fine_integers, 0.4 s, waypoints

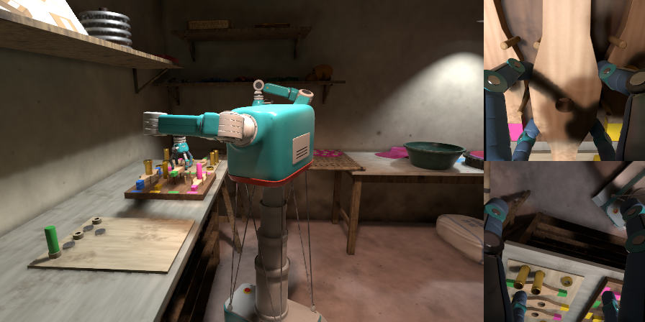R 339 -471 311, 0 0 -100, 0 100 0, 126, tips 0 -73 123, 72 0 123, 0 72 123, -72 0 123. L 482 88 120, -1 0 -100, 32 95 0, 76, tips 0 45 123, 44 0 123, 0 -44 123, -45 0 123. Base. Camera -520 1079 499, 52 -82 -25, -84 -54 -1
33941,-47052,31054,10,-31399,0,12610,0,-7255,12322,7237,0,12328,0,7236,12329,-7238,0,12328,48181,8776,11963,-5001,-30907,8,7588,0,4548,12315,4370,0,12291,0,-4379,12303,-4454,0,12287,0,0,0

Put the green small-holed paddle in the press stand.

33907,-47017,31084,11,-31406,-4,12610,0,-7253,12323,7235,0,12329,0,7235,12329,-7235,0,12329,48249,8654,11594,-4893,-30951,-12,6092,0,2453,11913,1070,500,11291,-200,-1078,11303,-955,400,11191,1,3,-3
